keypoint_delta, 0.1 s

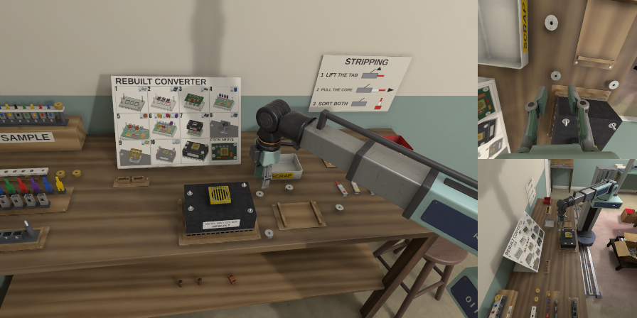R 131 667 705, 0 100 0, 33 0 -94, 38. Base. Camera 753, 6 64 76, 100 -9 0

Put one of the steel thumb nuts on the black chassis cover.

R505532503496499500505500504 B500500500
